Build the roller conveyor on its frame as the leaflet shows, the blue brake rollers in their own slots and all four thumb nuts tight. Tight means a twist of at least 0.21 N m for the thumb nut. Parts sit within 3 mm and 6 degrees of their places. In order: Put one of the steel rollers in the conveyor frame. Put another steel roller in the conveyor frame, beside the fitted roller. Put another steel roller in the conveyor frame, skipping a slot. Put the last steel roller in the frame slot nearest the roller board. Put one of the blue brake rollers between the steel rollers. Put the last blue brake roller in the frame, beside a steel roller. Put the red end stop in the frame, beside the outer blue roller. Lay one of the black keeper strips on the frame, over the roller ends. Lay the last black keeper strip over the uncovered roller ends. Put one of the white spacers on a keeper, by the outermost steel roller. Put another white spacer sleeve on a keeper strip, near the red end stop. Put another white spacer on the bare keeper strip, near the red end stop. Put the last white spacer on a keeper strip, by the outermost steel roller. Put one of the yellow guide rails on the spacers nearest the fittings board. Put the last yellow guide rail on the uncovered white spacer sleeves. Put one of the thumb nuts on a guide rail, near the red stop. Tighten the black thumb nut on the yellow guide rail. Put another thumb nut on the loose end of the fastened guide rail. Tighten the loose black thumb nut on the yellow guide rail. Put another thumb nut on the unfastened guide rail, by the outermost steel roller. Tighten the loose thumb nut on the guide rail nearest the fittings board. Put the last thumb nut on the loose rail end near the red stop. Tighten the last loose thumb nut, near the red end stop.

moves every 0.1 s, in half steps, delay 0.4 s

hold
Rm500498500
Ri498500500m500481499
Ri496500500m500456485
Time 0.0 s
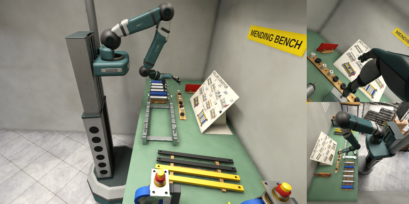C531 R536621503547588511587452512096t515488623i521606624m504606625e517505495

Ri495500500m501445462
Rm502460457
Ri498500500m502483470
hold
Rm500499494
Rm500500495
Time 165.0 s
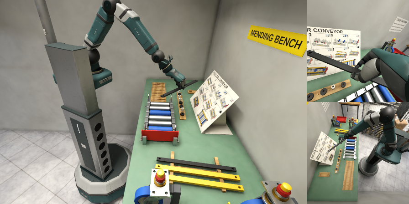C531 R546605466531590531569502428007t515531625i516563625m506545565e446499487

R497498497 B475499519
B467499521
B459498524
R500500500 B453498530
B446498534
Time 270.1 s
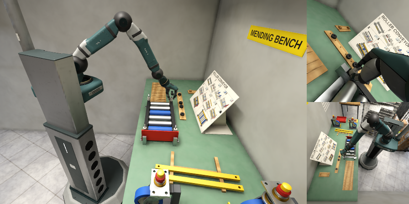C531 R537642495503600501598497522009t516530624i515561626m506545563e461517473

Rt499500500m500499503
Rm500498505
Rm500499505
Rm500500505
hold
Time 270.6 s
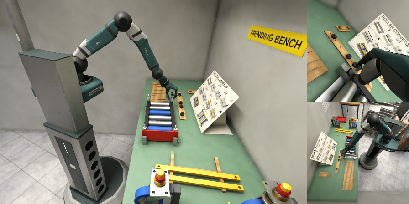C531 R537642495503600501598497522014t516527624i516566625m506545567e461517473

R500494500
R499480499
R497464497500502500500t500497500i499503500
R499448493501504499500
R502450479504510499500i500502500
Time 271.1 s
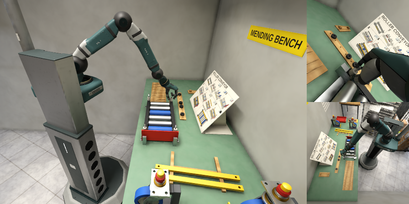C531 R537642495503600501598497522013t515527624i516566625m506543574e461517473

R508466456506516497500i500501500
R513486430507522496500
R519498407507526496500
R521506394509530497500
R522510390509532497500
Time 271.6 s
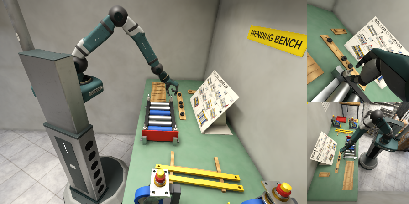C531 R537632492504600504598496517017t515524624i515569625m506544574e456511471

R521510389509532497500
R523510387507530496500
R523508387507530496500
R523508387509532495500
R523508387509532495500
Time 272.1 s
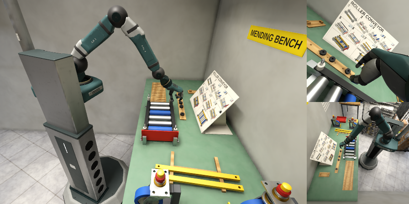C531 R542632471508599509600493494017t515524624i515569625m506544574e457511462

R520508387509530495500
R520508387510530496500
R521506389510530496500
R523508387510530496500
R521508389510530493500
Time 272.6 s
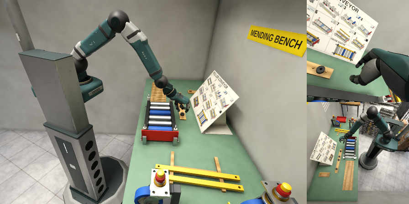C531 R549634441515598514593491464017t515524624i515569625m506544574e461515449

R521508389510530493500
R518508389511530495500
R520510387511528495500
R521510389511528495500
R520508390511528495500
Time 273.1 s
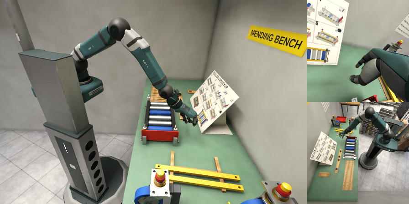C531 R555636416523596518581492441017t515524624i515569625m506544574e463522437

R520508390511528495500
R518508397510526493500
R515508408509522495500
R512506425507518496500
R507504446506512497500
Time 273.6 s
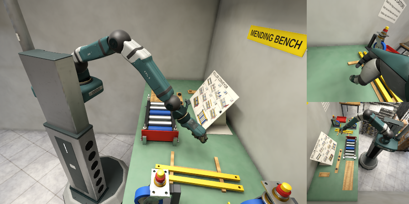C531 R562638385532592522560498420017t515524624i515569625m506544574e465533425

R502502468503508497500
hold
hold
hold
B502500498
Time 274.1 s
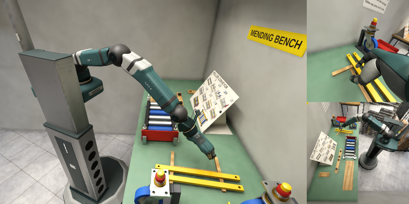C531 R566640366539589523547502412017t515524624i515569625m506544574e466545416

B508500492
B518500483
B529499473
R501500501 B538499465
B546498457
R499500499 B553498451
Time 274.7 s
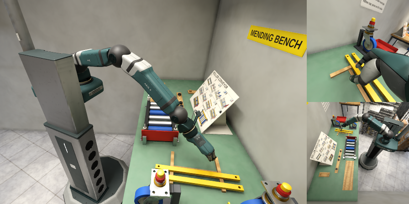C531 R566640365540589522545502411017t515524624i515569625m506544574e466546416

B559497444
B565497440
B569496436
R501500499 B571496434
B572495432
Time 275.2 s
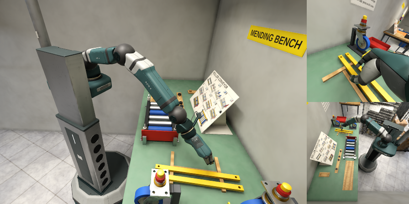C531 R563640360543589516533502406017t515524624i515569625m506544574e470546424

B572495433
B570495436
B567496439
B563496443
B557497448
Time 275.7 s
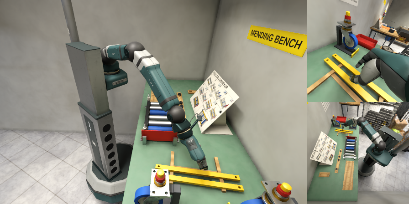C531 R557640354545589507513502401017t515524624i515569625m506544574e481547437

B550497454
R500500500 B542498462
B534498469
R501500501 B525499479
B515499488
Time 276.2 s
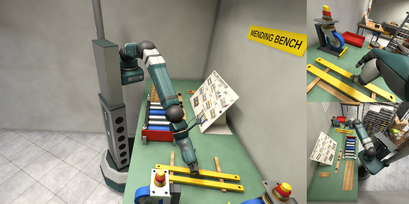C531 R549640348545589496488502401017t515524624i515569625m506544574e494547446

R500500500
hold
hold
hold
hold
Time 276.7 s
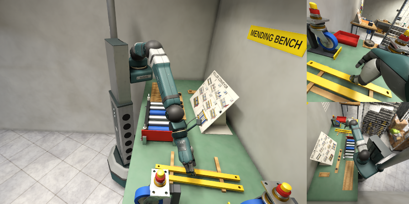C531 R547640347545589491478502402017t515524624i515569625m506544574e501546450

hold
hold
hold
hold
hold
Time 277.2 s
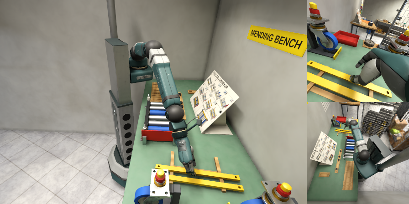C531 R546640347545589491478502402017t515524624i515569625m506544574e501546450

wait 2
R503524497
R507546496
R513562496500498500500
R517558495
R517550495497498500500
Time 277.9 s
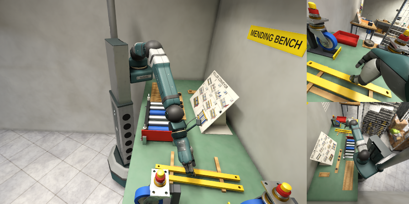C531 R546640346545589491478502402017t515524624i515569625m506544574e501546450

R516538496497498500500
R514528498500498500500
R511522497t500504500i500495500
R507514499
R503508500t500504500i500494500
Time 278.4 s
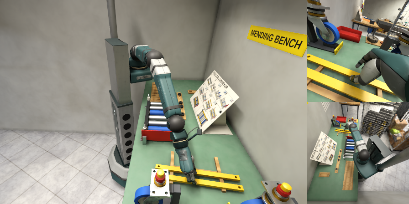C531 R549652345545589492479502402017t515524624i515569625m506544574e503559448

Rt500504500i500494500
Ri500494500
Rt500501500i500497499
Rt501504499i501495498m500500499
Rt501509498i502491497m500500497
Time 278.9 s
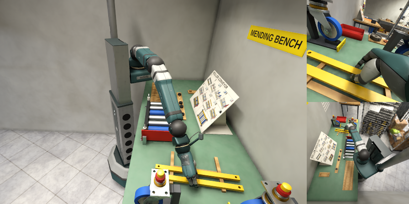C531 R552658345545589492480502402011t515528624i515564626m506544574e504566448

Rt501510497i502490497
R500498500i501490497m500500497
R500486500m500500497
R500470500t500508498i501491497m500500497
R497446506t500507499i501492498m500500497
R494428514m500500497
R488416531i501493498m500500497
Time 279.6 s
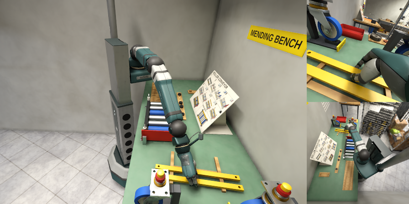C531 R552659345545589492480502402009t515529624i516562625m506544571e504566448

R483416546t501507498m500500497
R482420553
R485430551
R489448538
R492466524i501494498
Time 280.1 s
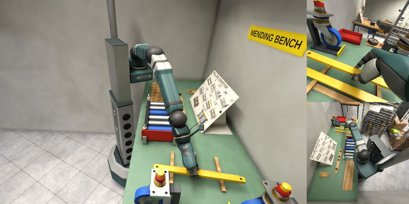C531 R550645348545589492480501402009t515529624i515561625m506544566e503550450

R497484511
hold
hold
hold
hold
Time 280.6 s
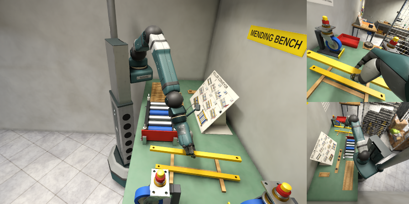C531 R546629358545589492480501402009t515529624i515561625m507544564e501530457

B497500503
B492500507
B485500512
B479500514
B474500517
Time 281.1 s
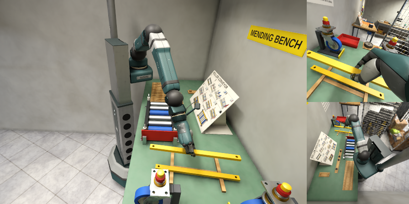C531 R546628359545589492480501402009t515529624i515562625m507544564e501529457

B468500521
R501500501 B463500526
B458500531
B453499537
R501498501 B448499542
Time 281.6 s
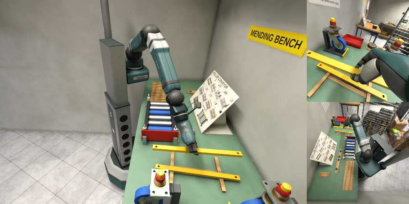C531 R550628361545589495487501401009t515529624i515562625m507544564e498529456

B444499547
B440499551
R501500501500498500500 B436498557
B433497561
B430497564
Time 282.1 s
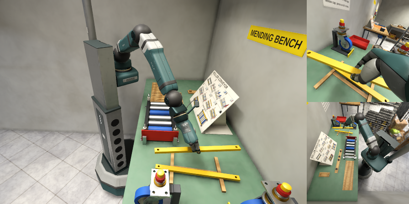C531 R552628363546589502502501400009t515529624i515562625m507544564e487529450

R500500500500500500500 B428497565
B426496568
B425496571
B423495571
B423495571
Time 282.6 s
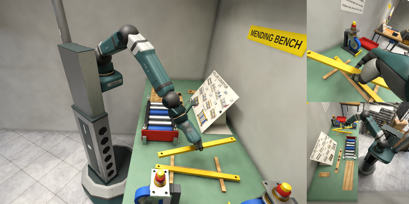C531 R554628367544589512523501403009t515529624i515562625m507544564e473529438

B422495571
B423495569
B424495569
B426495568
B427495564
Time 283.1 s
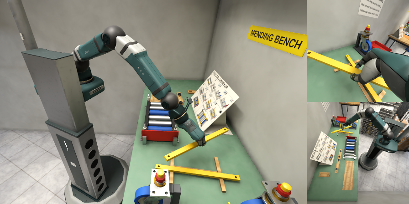C531 R557629374540589523548501412009t515529624i515562625m507544564e460529422

B429496563
B432496560
B436496558
B439496556
B443497551
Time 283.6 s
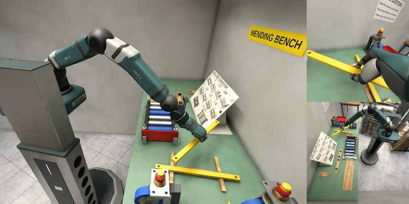C531 R557629379534589531566501425009t515529624i515562625m507544564e452529403

R500498500 B447497546
B452497542
B457498538
R500500500 B462498532
Rt502507499i501494499 B467498527
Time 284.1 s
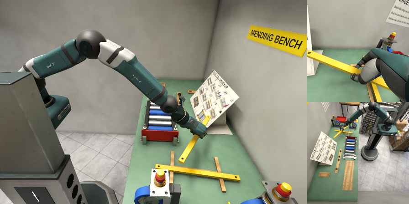C531 R557629385526589537580501440009t515529624i515562625m507544564e449529386

B472499522
B479499515
R500498500 B485499510
R500498500 B491499507
hold
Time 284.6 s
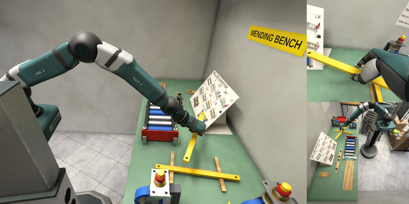C531 R556629389521589541588501452009t515529624i515562625m506544564e448529375

hold
hold
hold
hold
hold
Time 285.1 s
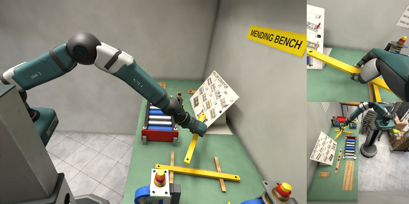C531 R556628387520589541589501455009t516530624i516562626m506544564e449529370

hold
hold
hold
R498498504 B500500500
R492496524500496500500
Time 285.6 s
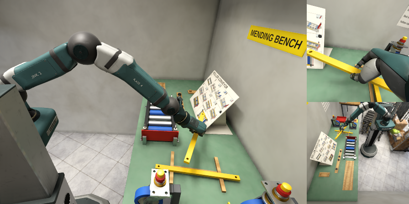C531 R556628388519589541589501455009t516530624i516562626m506544564e449529370

R486494546500492500500
R478492570499488499500
R474492586499484499500
R471490597497482500500t500506498i501493498
R472488601499482501500
R471490603500482500500
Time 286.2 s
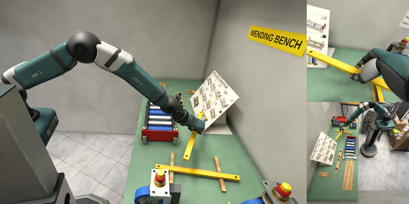C531 R555628393518589542591501458009t516530624i516562626m506544564e448528372

R471490603500482500500
R471490603499482499500
R471488603499482499500
R468490602500482500500
R468492600500484500500
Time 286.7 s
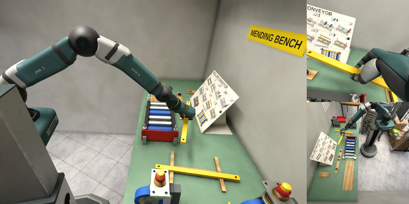C531 R547626416512590543596500472009t516529624i516562626m506544564e445525382

R471502586500486500500
R476512570499488499500
R483520543499492499500
R492520521
R497514508501498499500
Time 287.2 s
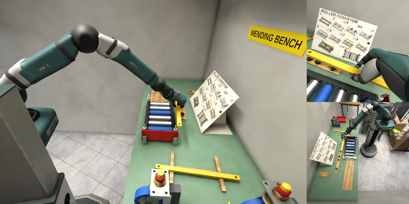C531 R539623442506590543599499487009t516529624i516562626m506544564e442525392

hold
R499500501500500500500
hold
hold
hold
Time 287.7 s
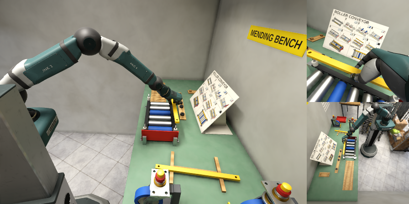C531 R536627452504590543600499494009t516529624i516562626m506544564e442529397

hold
R502508496500502506500
R503516494500504508500
R502516496
R501508499
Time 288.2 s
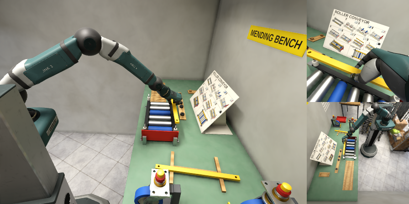C531 R536628452504590543600499494009t516529624i516562626m506544564e442529397

R501504499
R501502501
R500504503
hold
R497502500
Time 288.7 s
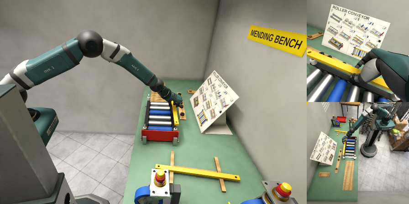C531 R536631452501590543600502492009t515529624i516562626m506544564e443531397

R496502498
R499504499
hold
R501502499
hold
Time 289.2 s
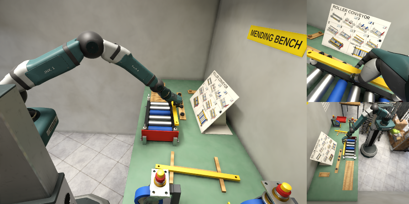C531 R536632452501590543600502492009t516529624i516562626m506544564e443532397

hold
hold
hold
R501502499
hold
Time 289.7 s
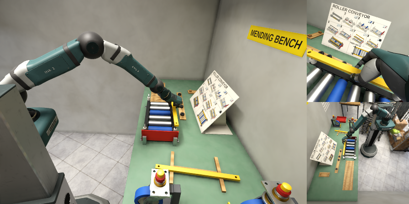C531 R536633452501590543600502492009t516529624i516562626m506544564e443532397

R500504497
R499504499500502503500
R497504500500502506500
hold
R497500500
R500502500
R500502500500500497500
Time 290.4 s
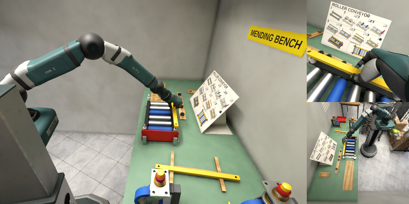C531 R536634452501590543600503492009t516529624i516562626m506544564e444533397

hold
hold
hold
R501506499
R503514497t499506499i501493498
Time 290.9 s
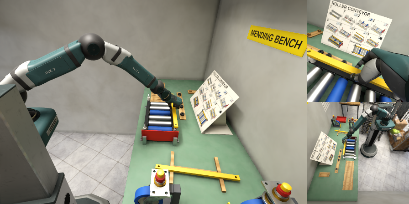C531 R536634452500590543600504491009t516529624i516562626m506544564e444533398

R501514499
R500510500
R497508500
R496510501
R496512501
R497514500
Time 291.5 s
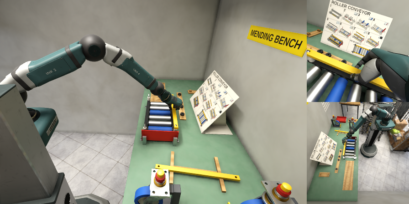C531 R536636452501590543600503491009t515529624i516561625m506544564e444535398

R497516500
R499514499
hold
hold
Rt500507498
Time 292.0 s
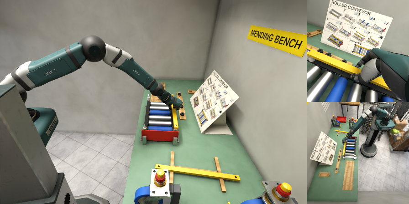C531 R536637452501590543600503491009t515529624i516562625m506544564e445535398

R500500500
Rt500505499i500496499
Rt500501500i500499500
Rt500498500i500501500
Rt500497500i500503500
Rt500496500i500504500
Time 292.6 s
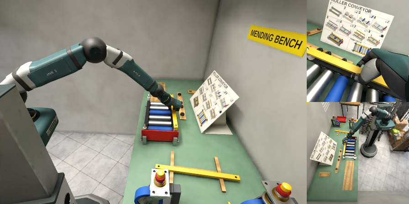C531 R536639452500590543600504491007t515530624i516560625m506544564e445536398

hold
hold
Rt501500500i500502500m500500502
Ri499502500m500497504
Ri499502500m500499507
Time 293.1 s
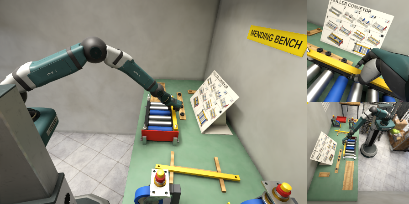C531 R536639452500590543600504491013t515526624i516564625m506544564e445536398

Rm500501505
Ri500501500m500501503
Rm500500502
R500498500m500500502
R499488496m500500502
R499476487t500499500i500501500
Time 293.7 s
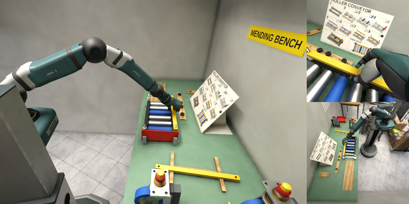C531 R536639452500590543600504491015t515526624i515568626m507543570e445536398

R501458477500504500500m500501502
R504450466501506499500
R513458447503510500500t500499500
R523474428504514499500
R533490413504518499500
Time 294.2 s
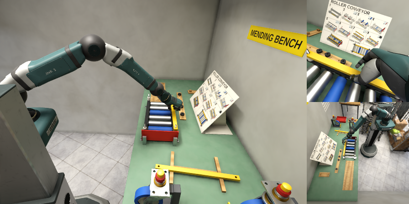C531 R536636450501590543600503491016t515525624i515569626m507543573e444534397

R538504403503520497500
R539510399503520497500
R536514396503520497500
R534518396503520497500
R531522396503520497500
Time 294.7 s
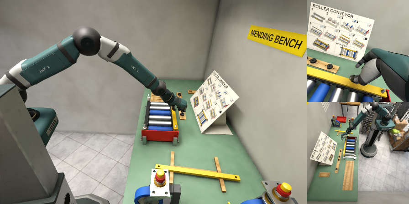C531 R542628433507589545598503479017t515524624i515569626m507544575e444527390

R528528396504520496500
R526532400504520496500
R522534410503516497500
R519530424501514499500
R511524442501510499500
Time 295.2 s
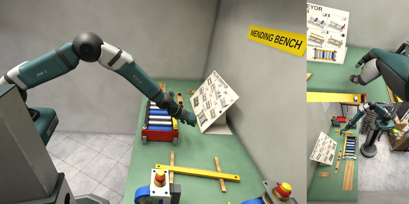C531 R550632410516587546593502464017t515524624i515569626m507544575e448530380

R508514459500506497500
R503506480500504497500
hold
R500500497500500500500
hold
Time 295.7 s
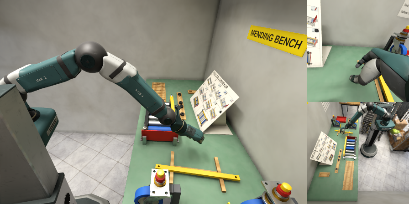C531 R556640389525586545587501451017t515524624i515569626m507544575e452536371

hold
B503500497
B508500493
B515500487
B521500481
